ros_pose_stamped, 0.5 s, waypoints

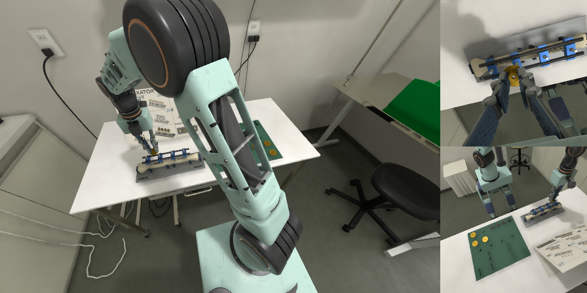R 458 295 934, 0 -2 -100, 0 -100 2, 17. Base. Camera -6 115 1421, 62 -16 -76, -26 -97 0
pose: {position: {x: 0.4582, y: 0.2955, z: 0.9345}, orientation: {x: 1.000, y: 0.001, z: 0.001, w: 0.008}}
gripper: {position: 0.0167}
base: {forward: 0.0000, left: 0.0000, turn_left: 0.000}

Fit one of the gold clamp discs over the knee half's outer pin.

pose: {position: {x: 0.4630, y: 0.3414, z: 0.9135}, orientation: {x: 1.000, y: 0.001, z: 0.002, w: 0.005}}
gripper: {position: 0.0003}
